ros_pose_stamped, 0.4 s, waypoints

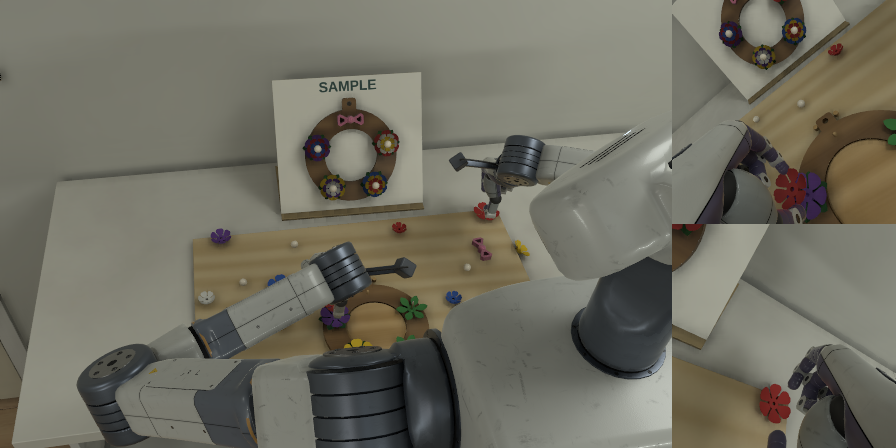R 666 -162 74, 0 0 -100, 97 -23 0, 28, tips 16 17 107, 16 76 108, 6 44 74, -10 40 66, -21 39 60. L 467 172 74, 0 0 -100, -100 0 0, 20, tips 14 -22 124, 15 -71 126, 7 -44 70, -10 -41 62, -22 -39 57. Base. Camera -257 317 1006, 69 -13 -71, -16 -99 3
right_pose: {position: {x: 0.6660, y: -0.1624, z: 0.0738}, orientation: {x: -0.783, y: -0.622, z: 0.000, w: 0.003}}
right_gripper: {position: 0.0279}
right_thumb: {thumb_x: 0.0160, thumb_y: 0.0171, thumb_z: 0.1066}
right_index: {index_x: 0.0162, index_y: 0.0764, index_z: 0.1077}
right_middle: {middle_x: 0.0062, middle_y: 0.0436, middle_z: 0.0740}
right_ring: {ring_x: -0.0102, ring_y: 0.0399, ring_z: 0.0659}
right_little: {little_x: -0.0210, little_y: 0.0392, little_z: 0.0596}
left_pose: {position: {x: 0.4666, y: 0.1719, z: 0.0736}, orientation: {x: 0.706, y: -0.708, z: 0.002, w: 0.000}}
left_gripper: {position: 0.0204}
left_thumb: {thumb_x: 0.0145, thumb_y: -0.0218, thumb_z: 0.1241}
left_index: {index_x: 0.0152, index_y: -0.0709, index_z: 0.1256}
left_middle: {middle_x: 0.0065, middle_y: -0.0436, middle_z: 0.0705}
left_ring: {ring_x: -0.0097, ring_y: -0.0410, ring_z: 0.0622}
left_little: {little_x: -0.0216, little_y: -0.0391, little_z: 0.0568}
base: {forward: 0.0000, left: 0.0000, turn_left: 0.000}

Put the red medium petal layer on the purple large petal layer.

right_pose: {position: {x: 0.6939, y: -0.1839, z: 0.0687}, orientation: {x: -0.834, y: -0.552, z: 0.000, w: -0.003}}
right_gripper: {position: 0.0276}
right_thumb: {thumb_x: 0.0153, thumb_y: 0.0167, thumb_z: 0.1066}
right_index: {index_x: 0.0163, index_y: 0.0764, index_z: 0.1076}
right_middle: {middle_x: 0.0062, middle_y: 0.0436, middle_z: 0.0735}
right_ring: {ring_x: -0.0103, ring_y: 0.0399, ring_z: 0.0658}
right_little: {little_x: -0.0210, little_y: 0.0392, little_z: 0.0593}
left_pose: {position: {x: 0.4668, y: 0.1719, z: 0.0735}, orientation: {x: 0.706, y: -0.709, z: 0.002, w: 0.001}}
left_gripper: {position: 0.0057}
left_thumb: {thumb_x: 0.0145, thumb_y: -0.0248, thumb_z: 0.1236}
left_index: {index_x: 0.0154, index_y: -0.0679, index_z: 0.1253}
left_middle: {middle_x: 0.0065, middle_y: -0.0435, middle_z: 0.0708}
left_ring: {ring_x: -0.0097, ring_y: -0.0411, ring_z: 0.0624}
left_little: {little_x: -0.0213, little_y: -0.0391, little_z: 0.0572}
base: {forward: 0.0000, left: -0.0002, turn_left: 0.000}
